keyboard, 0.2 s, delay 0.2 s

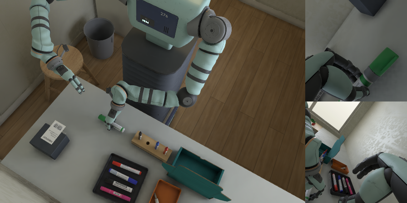R -225 922 525, 41 88 -25, 54 -46 -70, 49, tips 13 8 104, 18 70 105, 3 70 106. L -94 1147 456, 7 100 -4, 47 0 88, 16, tips 13 -23 105, 18 -51 106, 3 -53 105. Base. Camera 1181, 8 89 45, 100 -9 0

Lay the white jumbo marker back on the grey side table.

R> f1 L> f6 x15
